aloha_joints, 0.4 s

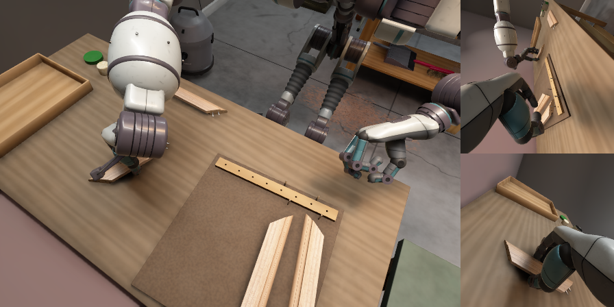R joints 139 21 -119 63 90 -108 143, 896 -255 22, -1 -4 -100, -31 -95 4, 40, tips 22 26 154, 30 87 154, 5 87 154. L joints 149 80 -110 132 62 -35 -15, 687 274 119, 69 15 -70, -33 94 -12, 3, tips 24 -41 134, 27 -76 136, 9 -54 92. Torso joints 294. Base. Camera 1097 162 640, -49 -28 -83, -53 85 3
[2.593, 1.402, -1.912, 2.310, 1.090, -0.619, -0.265, 0.03, 0.024, -0.041, 0.134, 0.027, -0.076, 0.136, 0.009, -0.054, 0.092, 2.433, 0.367, -2.075, 1.098, 1.565, -1.879, 2.492, 0.34, 0.022, 0.026, 0.154, 0.030, 0.087, 0.154, 0.005, 0.087, 0.154, 0.294, 0.000, 0.000, 0.000]

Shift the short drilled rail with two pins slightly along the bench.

[2.593, 1.401, -1.912, 2.309, 1.089, -0.619, -0.265, 0.03, 0.024, -0.041, 0.133, 0.027, -0.075, 0.136, 0.009, -0.055, 0.092, 2.457, 0.411, -2.084, 1.204, 1.447, -1.766, 2.307, 0.22, 0.022, 0.040, 0.151, 0.030, 0.079, 0.153, 0.006, 0.082, 0.153, 0.294, 0.000, 0.000, 0.000]
